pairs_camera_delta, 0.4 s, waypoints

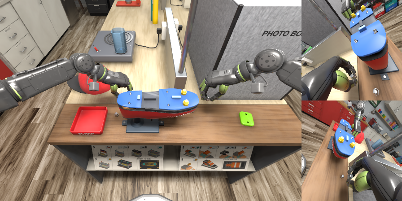R 229 -13 585, -3 63 77, -91 -34 24, 13, tips 15 33 124, 24 62 125, 6 60 126, -10 42 60, -21 40 54. L -121 -19 656, 3 64 76, -93 30 -21, 13, tips 15 -33 124, 24 -61 125, 6 -60 126, -10 -42 58, -22 -41 52. Base. Head 0 50. Camera 1392, 0 -64 -77

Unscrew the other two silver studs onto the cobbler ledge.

R: position x=+26 y=+50 z=+76 rotation rx=+0.5 ry=+15.0 rz=+18.1 grip=-13 thumb thumb_x=+0 thumb_y=+4 thumb_z=-1 index index_x=+0 index_y=-2 index_z=-1 middle middle_x=+0 middle_y=-3 middle_z=-2 ring ring_x=+0 ring_y=+0 ring_z=+0 little little_x=+1 little_y=+0 little_z=+0 | L: position x=-8 y=+39 z=+44 rotation rx=+0.5 ry=+10.6 rz=+11.9 grip=-13 thumb thumb_x=+0 thumb_y=-5 thumb_z=-1 index index_x=-1 index_y=+2 index_z=+0 middle middle_x=+0 middle_y=+3 middle_z=-1 ring ring_x=+0 ring_y=+0 ring_z=+1 little little_x=+0 little_y=+0 little_z=-1 | base forward=+0 left=+0 turn_left=+0.0
